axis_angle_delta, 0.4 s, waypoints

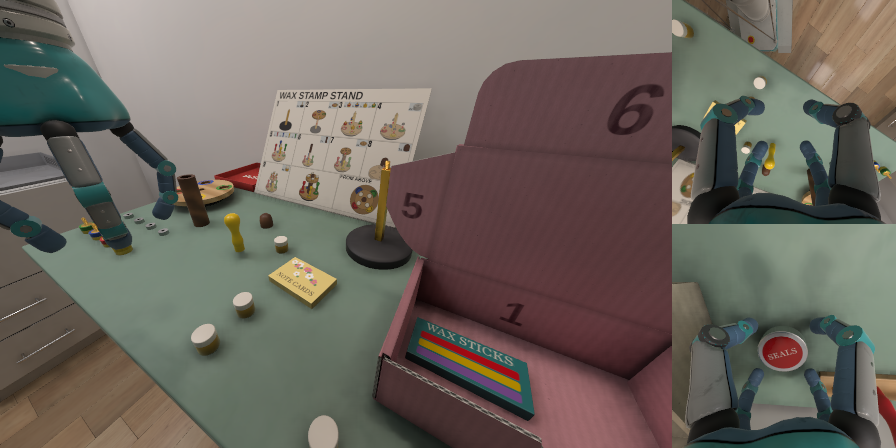R 423 -551 872, -2 -7 -100, 97 23 -3, 76, tips 0 -45 123, 45 0 123, 0 45 123, -45 0 123. L 353 188 1006, -5 -3 -100, -70 71 1, 60, tips 0 36 123, 36 0 123, 0 -37 123, -37 0 123. Base. Head -3 30. Camera 167 -5 1105, 86 -5 -50, -5 -100 0

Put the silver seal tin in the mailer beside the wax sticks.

right position: -0.1 0.0 -1.3; gripper: 7.7; thumb: 0.0 -0.1 0.0; index: 0.0 0.0 0.0; middle: 0.0 0.0 0.0; ring: -0.1 0.0 0.0
left position: 0.0 0.0 0.0; gripper: 5.9; index: 0.0 0.0 0.0; middle: 0.0 0.0 0.0; ring: 0.1 0.0 0.0
